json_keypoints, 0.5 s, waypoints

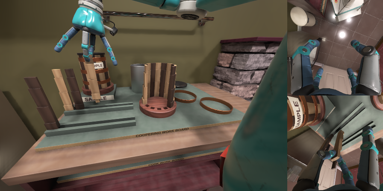R 509 -188 226, 13 23 -96, -82 57 2, 2, tips 0 -6 122, 85 0 117, 0 9 122, -85 0 117. L 314 360 281, 1 -1 -100, -89 -46 0, 102, tips 0 58 123, 58 0 123, 0 -58 123, -58 0 123. Base. Head -46 26. Camera 141 -66 253, 62 -65 -43, -72 -69 0
{"right": {"points": [493.4, -215.6, 341.4, 518.1, -194.5, 225.4, 500.2, -182.0, 225.9], "thumb": [0.0, -6.2, 122.2], "index": [84.7, 0.0, 117.5], "middle": [0.0, 9.0, 122.4], "ring": [-84.8, 0.0, 117.4]}, "left": {"points": [313.3, 361.0, 401.3, 259.9, 331.7, 281.3, 368.2, 387.7, 281.3], "thumb": [0.0, 57.7, 122.9], "index": [57.6, 0.0, 123.2], "middle": [0.0, -57.6, 123.3], "ring": [-57.6, 0.0, 123.2]}, "base": [0.0, 0.0, 0.000], "head": [-0.807, 0.449]}

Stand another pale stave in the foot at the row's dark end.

{"right": {"points": [388.3, -305.0, 362.6, 408.1, -280.1, 246.5, 390.7, -270.4, 247.3], "thumb": [0.0, 14.4, 106.5], "index": [77.8, 0.0, 120.9], "middle": [0.0, -21.0, 98.4], "ring": [-84.8, 0.0, 118.3]}, "left": {"points": [312.9, 360.5, 401.5, 259.4, 331.2, 281.4, 368.0, 387.4, 281.6], "thumb": [0.0, 57.8, 122.6], "index": [58.0, 0.0, 123.9], "middle": [0.0, -58.0, 123.9], "ring": [-58.0, 0.0, 123.9]}}
